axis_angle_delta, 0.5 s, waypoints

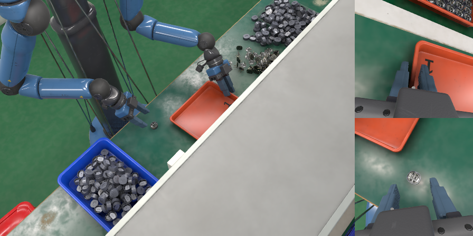R 275 -69 63, 47 34 -81, 59 -80 0, 55. L 439 255 26, 67 -19 -72, 0 -97 26, 20. Camera 1049 -528 1330, -44 35 -83, 74 67 -11

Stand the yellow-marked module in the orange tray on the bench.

right position: 1.0 0.6 -1.6; rotation: 0.83 -0.17 -0.53 0.2
left position: -0.2 1.1 4.0; rotation: 0.52 -0.85 0.02 0.5; gripper: 3.3
